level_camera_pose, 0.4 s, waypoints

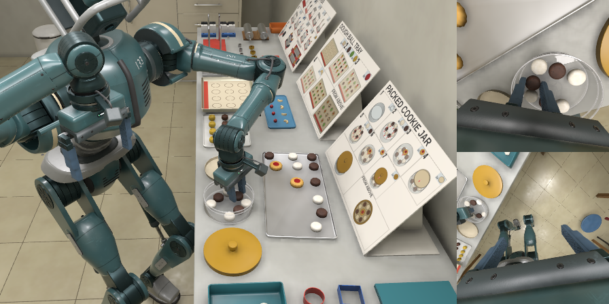R -232 490 629, 0 100 0, -60 0 -80, 110. L 37 794 864, 12 98 13, -66 18 -73, 29. Base. Camera 821, 1 60 80, 100 -1 0
R442623407500600500440500420110 L509698466512598513434518427029 B500500500

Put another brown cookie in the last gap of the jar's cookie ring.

L509699466512598513434518427044
